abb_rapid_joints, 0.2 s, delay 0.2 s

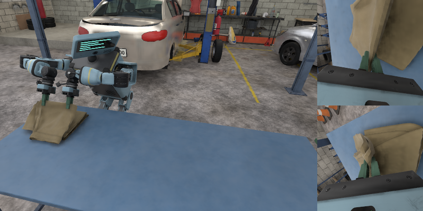R joints 145 32 -97 109 -104 78 164, 577 -96 947, 54 6 -84, -83 -10 -54, 8. L joints 141 25 -91 109 73 -91 1, 556 76 948, 54 6 -84, -84 -10 -54, 10. Torso joints 289. Base. Camera 1369 927 1588, -82 -26 -51, -31 95 2
T_ROB_R: MoveAbsJ [144.5,31.5,-96.8,109.4,-104.1,77.8,163.9], vmax, fine, tool0;
T_ROB_R: g_MoveTo 7.9;
T_ROB_L: MoveAbsJ [140.8,25.0,-91.2,109.4,73.2,-91.1,0.7], vmax, fine, tool0;
T_ROB_L: g_MoveTo 10.2;
Set_torso [289.3];
Set_base [0.0,0.0,0.0];

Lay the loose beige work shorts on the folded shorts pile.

T_ROB_R: MoveAbsJ [143.3,33.2,-97.1,115.1,-105.1,78.7,168.1], vmax, fine, tool0;
T_ROB_R: g_MoveTo 6.3;
T_ROB_L: MoveAbsJ [139.3,25.2,-91.5,114.5,73.0,-92.3,5.4], vmax, fine, tool0;
T_ROB_L: g_MoveTo 5.4;
Set_base [0.0,0.1,0.0];
